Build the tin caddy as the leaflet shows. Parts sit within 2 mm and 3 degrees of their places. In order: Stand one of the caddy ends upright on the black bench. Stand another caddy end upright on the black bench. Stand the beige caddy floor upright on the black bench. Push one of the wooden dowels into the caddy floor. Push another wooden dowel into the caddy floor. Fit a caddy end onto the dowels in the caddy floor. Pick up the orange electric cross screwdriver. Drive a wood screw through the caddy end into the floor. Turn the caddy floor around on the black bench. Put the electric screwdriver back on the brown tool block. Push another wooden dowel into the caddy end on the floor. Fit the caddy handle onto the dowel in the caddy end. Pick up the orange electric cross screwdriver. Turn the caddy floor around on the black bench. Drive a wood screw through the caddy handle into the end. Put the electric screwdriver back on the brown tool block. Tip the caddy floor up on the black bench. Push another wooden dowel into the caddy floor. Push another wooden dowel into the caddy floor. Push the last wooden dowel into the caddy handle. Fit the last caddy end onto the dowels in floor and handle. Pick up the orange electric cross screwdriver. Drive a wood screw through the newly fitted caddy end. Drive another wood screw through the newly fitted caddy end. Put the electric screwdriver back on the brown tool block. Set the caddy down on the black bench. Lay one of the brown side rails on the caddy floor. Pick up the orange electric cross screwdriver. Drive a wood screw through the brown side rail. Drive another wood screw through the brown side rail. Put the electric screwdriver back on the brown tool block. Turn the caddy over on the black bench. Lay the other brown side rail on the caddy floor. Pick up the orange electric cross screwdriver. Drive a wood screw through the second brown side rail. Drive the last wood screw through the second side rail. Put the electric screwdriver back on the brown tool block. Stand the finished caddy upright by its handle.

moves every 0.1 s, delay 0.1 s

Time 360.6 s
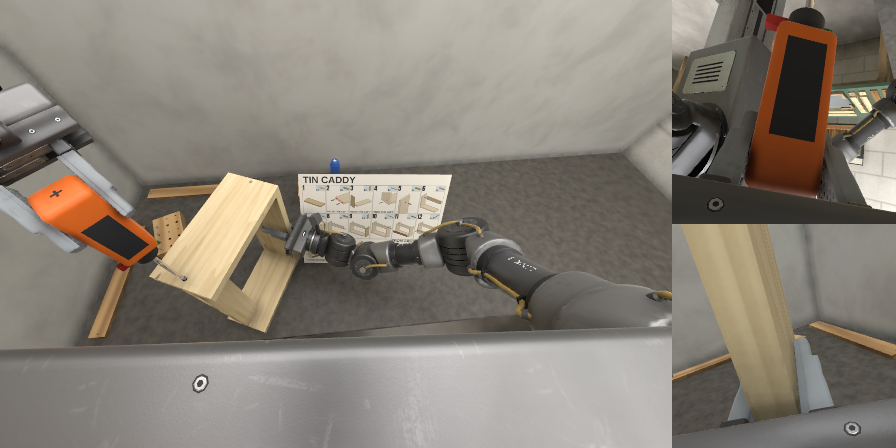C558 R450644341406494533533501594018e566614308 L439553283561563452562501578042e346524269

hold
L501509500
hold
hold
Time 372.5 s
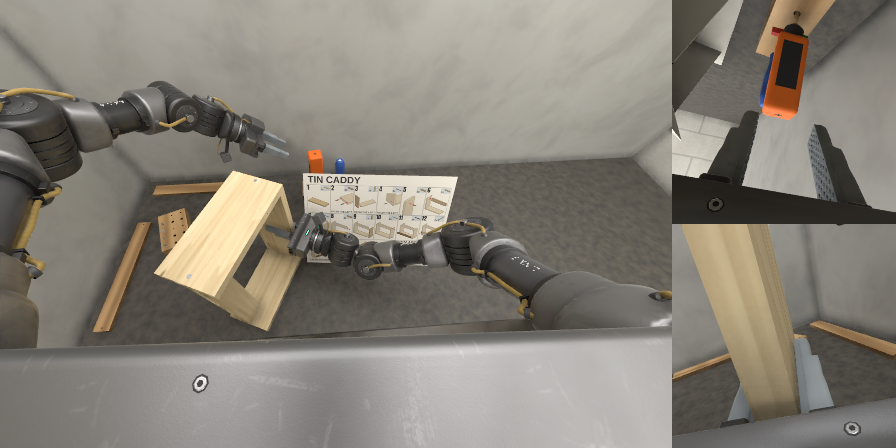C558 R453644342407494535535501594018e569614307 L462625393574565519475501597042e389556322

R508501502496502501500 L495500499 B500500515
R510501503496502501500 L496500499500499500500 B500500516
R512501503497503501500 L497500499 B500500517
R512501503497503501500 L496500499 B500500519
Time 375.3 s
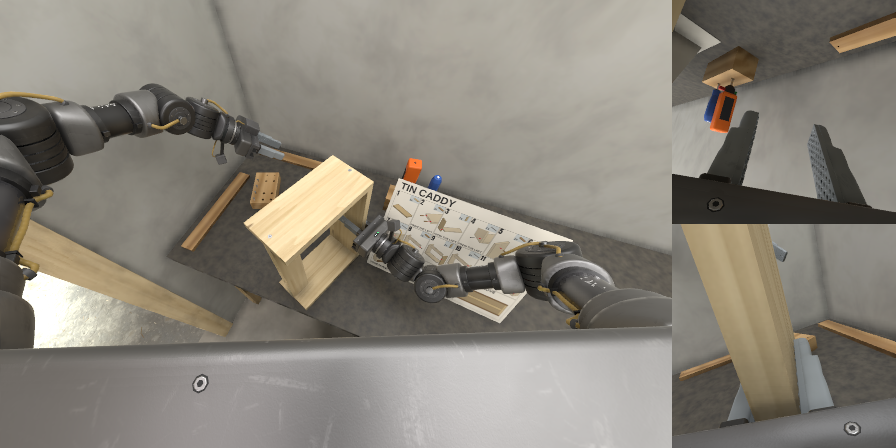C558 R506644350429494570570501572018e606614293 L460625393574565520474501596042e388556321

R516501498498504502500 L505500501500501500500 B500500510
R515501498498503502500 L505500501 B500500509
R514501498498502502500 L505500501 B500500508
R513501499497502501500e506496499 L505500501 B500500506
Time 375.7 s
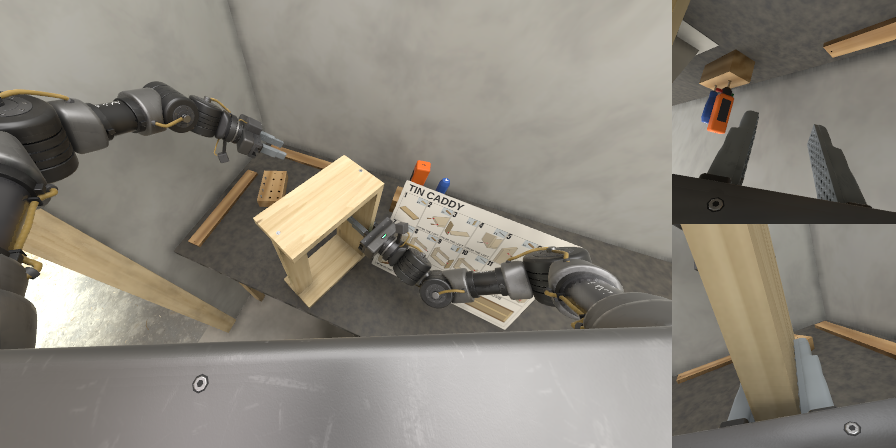C558 R511644349432493573573502568018e609614290 L462625393574565519475501597042e390556322

R511501498498502501500 L506500501500501500500 B500500504
R509501499 L506500501 B500500503
R507501499498501502500 L506500501
R506501499 L505500501500501500500
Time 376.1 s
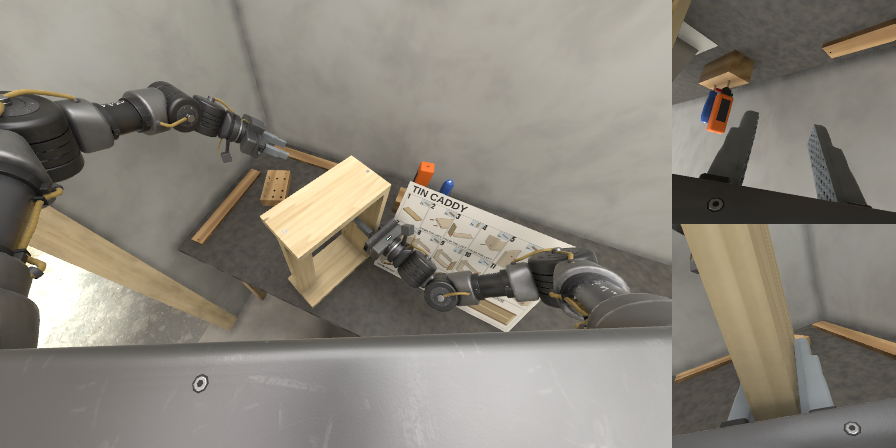C558 R514644349434494575575502567018e610614289 L463626394574564518475501597042e391556323

R506501499 L505500501
hold
hold
L501500500
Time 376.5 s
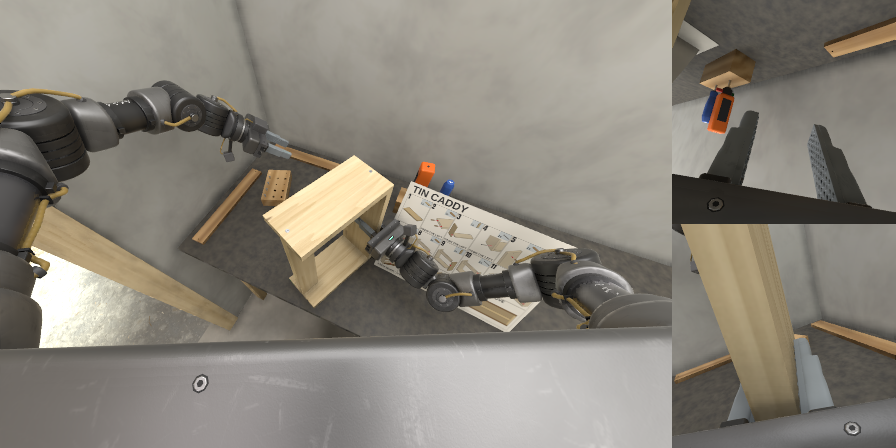C558 R515644349434494575575503566018e610613289 L465626394574564518476501597042e392556323

R502501499
hold
hold
R501498500498500503500
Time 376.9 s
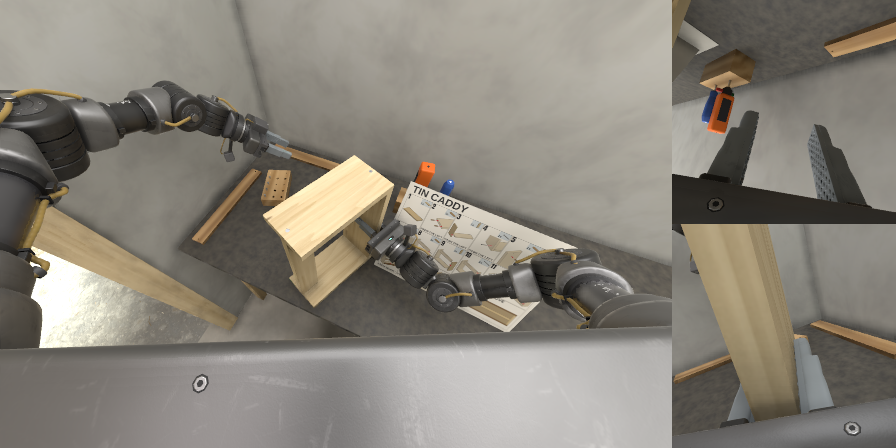C558 R515644349434494575575502566018e611613289 L465626394574564518476501597042e393557323

Le499507498
Le500515499
Le501518499
Le503519499
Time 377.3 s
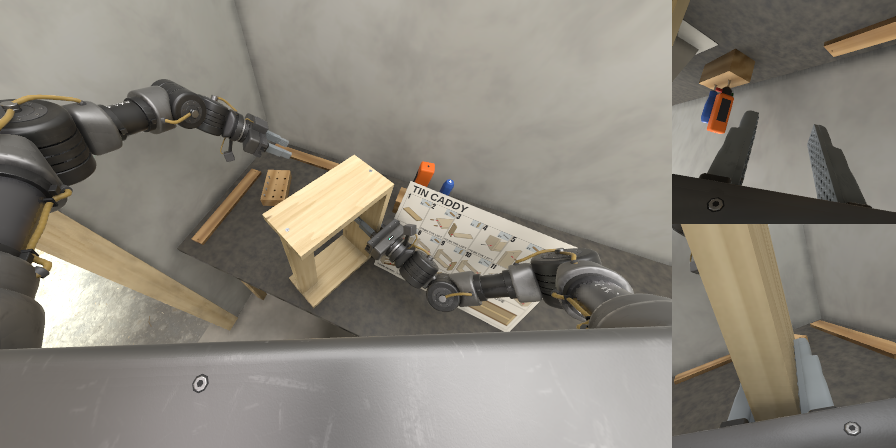C558 R515645349434494575575503566018e610613289 L465626394574564518476501597042e392561322

Le504518499
Le505517499
Le507517500
Le508516500
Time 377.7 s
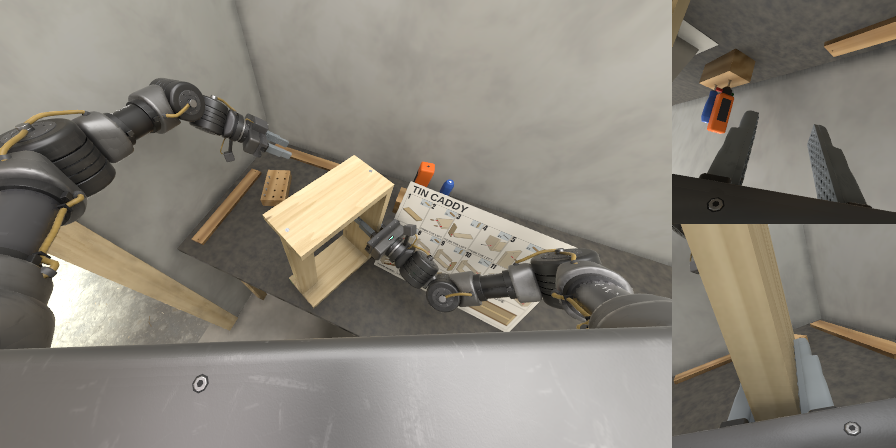C558 R515644349434494575575503566018e610613289 L465626394574564518476501597042e394568322

Le509516500
Le510515500
Le511514501
Le512513501
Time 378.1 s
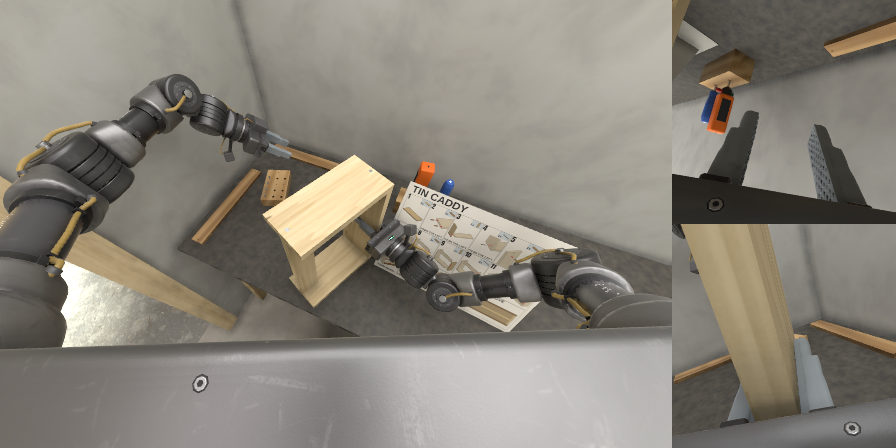C558 R515644349434494575575503566018e610613289 L465626394574564518476501597042e398574322

hold
hold
hold
R498497502495500500500 L491504492500494500500e484521485
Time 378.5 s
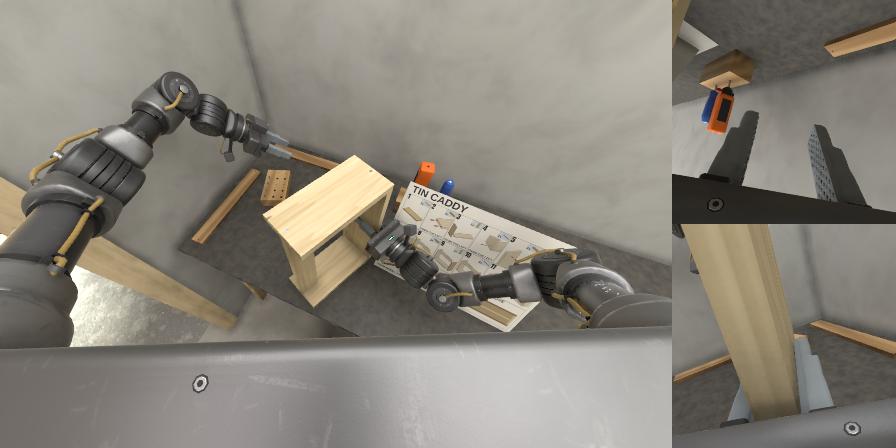C558 R515644349434494575575503566018e610613289 L465626394574564518476501597042e400576322

R496497504492500497500 L482508482500486500500
R493496507488500494500 L468513471500478500500e453555447
R490496506486499491500 L458514465501472500500e450553435
R489498507484499489500 L452517460501469500500
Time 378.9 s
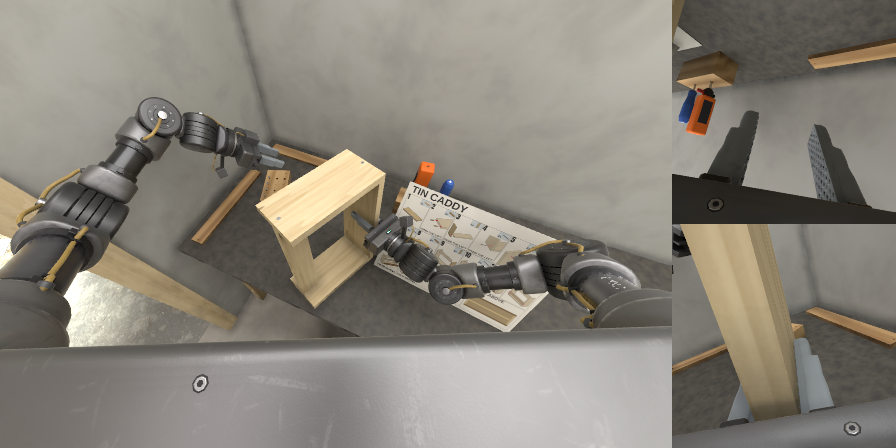C558 R513643352435511575576503565018e613607294 L454631384567565537451501587042e383595304

R490499508484499489500 L452518457501467500500
R491502510484499490500 L452519456500466499500
R491504510484499490500 L452519456500467499500
R491506509484499490500 L450520455500466500500
